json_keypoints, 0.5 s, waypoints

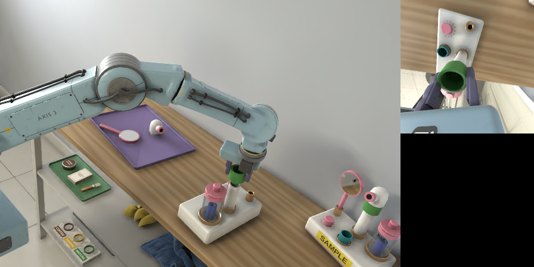R 643 -385 185, 20 7 -98, 34 -94 0, 45. Base. Camera -111 -779 818, 67 51 -53, 68 -72 17
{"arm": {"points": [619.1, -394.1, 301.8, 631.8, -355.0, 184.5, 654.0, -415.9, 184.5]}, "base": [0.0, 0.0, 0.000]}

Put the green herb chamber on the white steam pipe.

{"arm": {"points": [619.1, -393.7, 289.0, 633.4, -359.1, 171.7, 652.3, -410.8, 171.7]}}
